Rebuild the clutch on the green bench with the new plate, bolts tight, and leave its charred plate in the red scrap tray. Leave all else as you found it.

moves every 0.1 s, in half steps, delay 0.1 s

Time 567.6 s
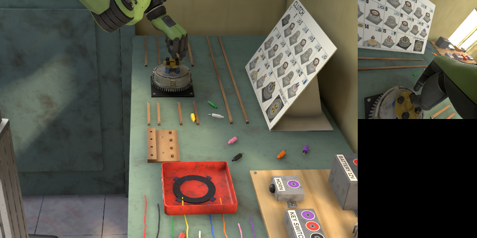C531 R502668632505600496588494453003t516534623i516559624m507544566r490541559e460611573

R498500526473394507500t500499501m499501504r500499505
R494500523476392500500m500500502r500500503
R493500522474392494500t500499500m500500502r500500502
R491506516473394489500m500500502
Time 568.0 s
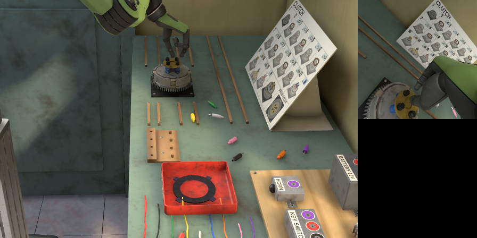C531 R502668636508598482598495518006t515532624i515562625m506545571r490540565e463609566

R491514511474398484500
R492520506480414485500m500500502
R493520500486436487500
R497514499493466493500m500499501
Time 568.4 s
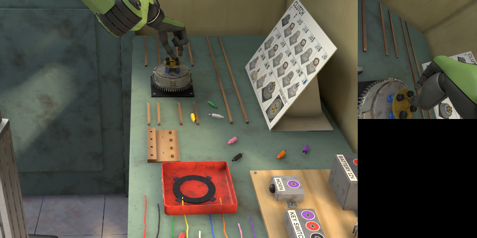C531 R501670638534592480557497582007t515531624i515562625m506544573r490540566e466606555

R499506498499488498500m500499501
hold
hold
R498500501t500504500i501496500
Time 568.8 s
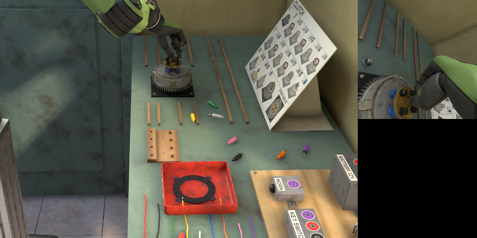C531 R501671638538591482548497587006t515531624i515562625m506543574r490540566e466606554

R498500501500502500500i501495500
Rt500504500
R501500502500504500500t500503499i500496499
R503500501502514503500t501511496i502489496m500500497r500500498
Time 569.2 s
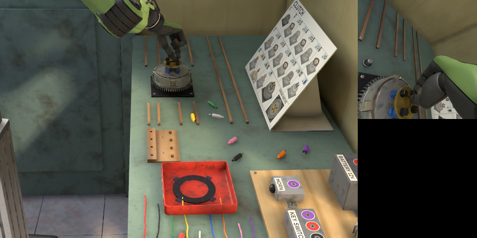C531 R501671638538591482549497587001t515534624i516558626m506543574r490540566e466606555

R503500501505528507500t502519493i503482492r500500497
R503500501510544510500m500500497
R504500499515558514500t502520493i503482492m500500497r500500497
R504498499517566515500m500500497r500500497
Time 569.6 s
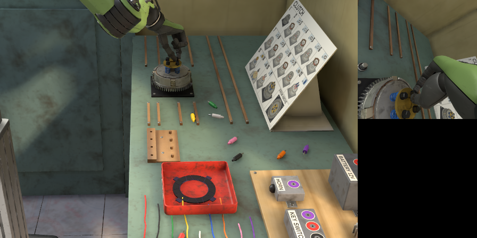C531 R501672638530593479564497576000t515536624i516556625m506543572r490540563e464608558

R503498498516568513500t503520492m500500497
R505498497517568510500t504518493m500500497r500500497
R505500497518568509500t504517493i502484493m500500497
R502498496519568506500t505516494m500500497r500501497
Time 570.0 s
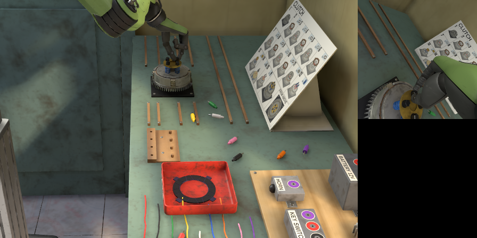C531 R501672638511598481593497537000t514537624i517556625m506544568r490540560e462610565

R502500496518568505500
R501500494516568501500m500500497
R501500494514566500500t506517494i503483493m500501498r500501499
R499500496512562499500
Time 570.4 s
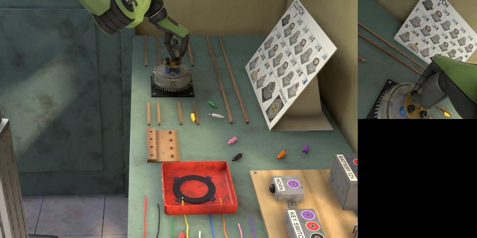C531 R501672638501600491599498489000t513537623i516557625m507544565r490541557e459612573

R498500497509554499500
R499500498506534498500m500501499r500501499
hold
hold
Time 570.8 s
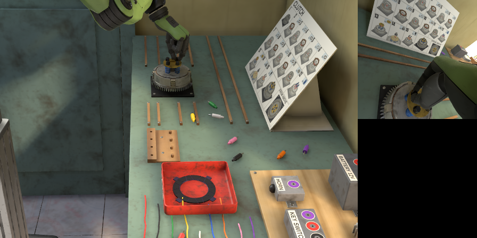C531 R501672638500600498589499454000t514536624i516556625m507545563r490542556e458612579

hold
Rt502509497i501491497
R500498500498494501500t499500500i500501500
R500492500496478501500t500499500i500502500
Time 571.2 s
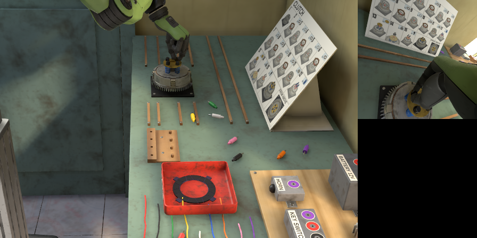C531 R501672638500600499588499453000t514536624i516557625m507546563r490543556e458612579

R498486501493458500500t500498500i500502500
R496482498486432500500
R490484492479410498500t500498500m500500502r500499502
R481490486474400494500i500502500m500498504r500499505
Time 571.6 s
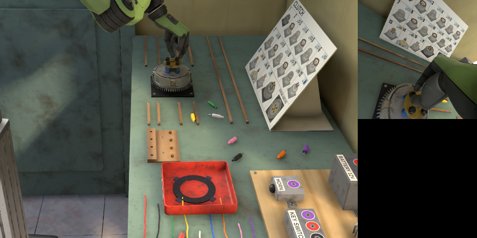C531 R501669637501600493598497480003t514534624i516559625m507546563r490543556e460611573

R474496479473398492500t501498500m500498508r500497506
R470500477475400488500i499502500m500499504r500498506
R468504476478400486500t501499501m500500502r500499505
R474508479483400485500m500500502r500500504
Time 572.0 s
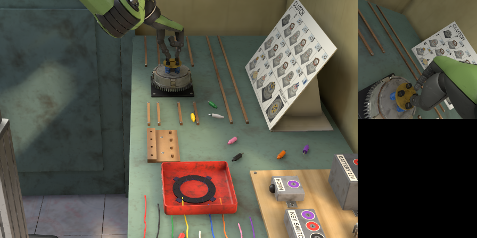C531 R497668632521596480581494558005t515532624i516561625m507544569r490540563e467605552

R479516483487402485500
R486520490492418488500
R494520495494440492500m499500502
R499514498498468497500m499500502
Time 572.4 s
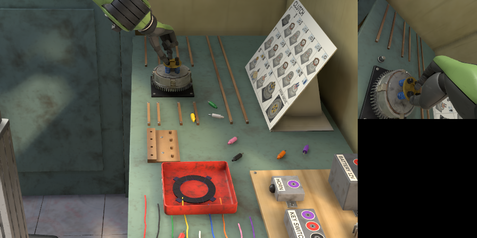C531 R494670630539592490535496594006t515532625i515562625m507543571r490540566e472597544

Rm500500502
R499502498500500500500m500500502
hold
hold
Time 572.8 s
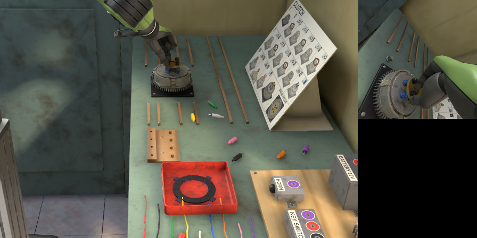C531 R494671630542591495521496598006t515532625i515562625m506543573r490540566e472595542

Rt500505500i500497501
hold
Ri501495500
R499498503500504500500t500507498i501494498
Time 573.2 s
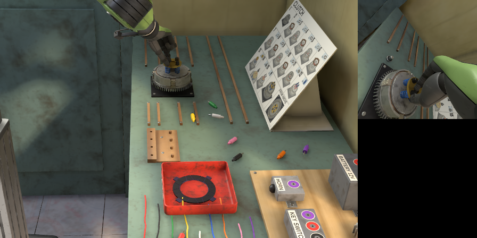C531 R494671630542591494521496598001t515535625i516559626m506543574r490540566e472595542

R501498502501514502500t500503499i500498499
R501500502502524506500
R502500503503540508500i500498500
R502500503504554509500t500503499
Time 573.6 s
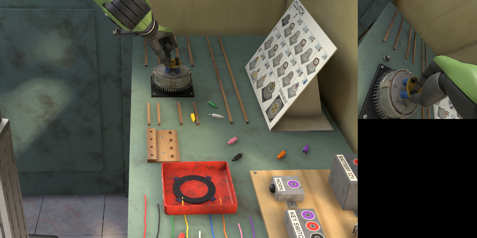C531 R494671630538592490533496594001t515535625i516558625m506543574r490540566e471597543

R502500503505560511500t501505499i501496499
R504500502508560512500t501509497i501492497m500500497r500501498
R506498501510562510500t502507498i501494498r500500497
R506498501511562509500i501495498m500500497r500500497
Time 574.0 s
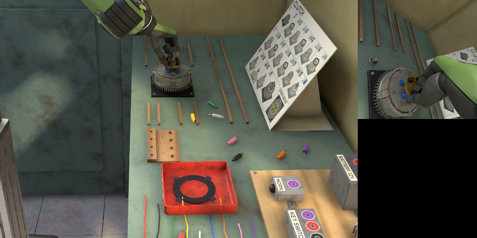C531 R494672630524595481569496572000t514536624i516557625m506543572r490540565e466604549

R504498499511562509500t502507498i501495498m500500497r500500497
R503498498513560508500t502508498i501494498m500500497r500500497
R503498498513560505500t502510497i501491497m500500497r500500497
R503500498515560504500t503512496i502489496m500500497r500500497
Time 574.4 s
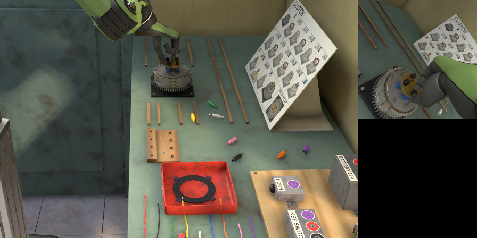C531 R494672630510598483594497535000t514536624i516558625m506544569r490540561e463609555

R502500496516562501500m500500497
R502500496516562501500m500500497r500501498
R501500497516560499500t503512496m500500497r500501498
R501500497515560497500t503514496i501489496m500501498
